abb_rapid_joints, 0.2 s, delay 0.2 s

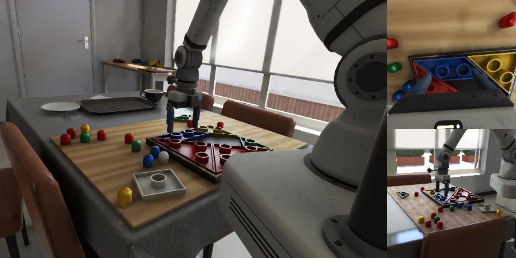R joints -18 40 109 0 31 -7, 546 159 65, 0 0 -100, 42 -91 0, 100. Torso joints 484. Camera -200 398 321, 89 -33 -32, -32 -94 9
MoveAbsJ [-18.2,40.2,108.6,0.0,31.2,-6.8], vmax, fine, tool0;
g_MoveTo 100.2;
Set_torso [484.2];

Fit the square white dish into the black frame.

MoveAbsJ [-24.6,35.4,118.2,-0.1,26.4,0.7], vmax, fine, tool0;
g_MoveTo 58.7;
